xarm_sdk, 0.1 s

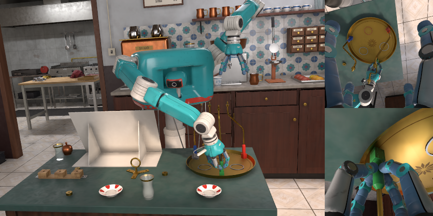R 535 -40 52, -5 36 -93, -69 66 29, 9, tips 0 -11 121, 9 0 122, 0 12 123, -13 0 123. L 359 158 414, -2 0 -100, -2 100 0, 126, tips 0 73 123, 73 0 123, 0 -73 123, -73 0 123. Base. Camera 1544 -692 575, -90 37 -22, 39 92 -7
right.set_servo_cartesian([535.0, -40.2, 51.6, 162.7, 12.5, -137.5])
right.set_gripper_position(61)
right.move_thumb(0.0, -10.5, 121.1)
right.move_index(9.4, 0.0, 122.5)
right.move_middle(0.0, 12.0, 122.5)
right.move_ring(-13.3, 0.0, 122.9)
left.set_servo_cartesian([359.1, 158.1, 414.4, 179.7, -1.2, -178.9])
left.set_gripper_position(850)
left.move_thumb(0.0, 72.9, 123.4)
left.move_index(73.1, 0.0, 122.8)
left.move_middle(0.0, -72.7, 123.3)
left.move_ring(-72.9, 0.0, 123.2)
base.move(0.0, 0.0, 0.0)

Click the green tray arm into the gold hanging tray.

right.set_servo_cartesian([534.8, -40.4, 52.9, 162.6, 12.5, -137.5])
right.set_gripper_position(46)
right.move_thumb(0.0, -12.1, 121.1)
right.move_index(10.0, 0.0, 123.0)
right.move_middle(0.0, 12.6, 123.1)
right.move_ring(-13.9, 0.0, 123.5)
left.set_servo_cartesian([358.8, 158.1, 414.4, 179.7, -1.1, -178.9])
left.move_thumb(0.0, 72.6, 122.7)
left.move_index(73.0, 0.0, 122.9)
left.move_middle(0.0, -72.3, 123.0)
left.move_ring(-72.3, 0.0, 123.3)
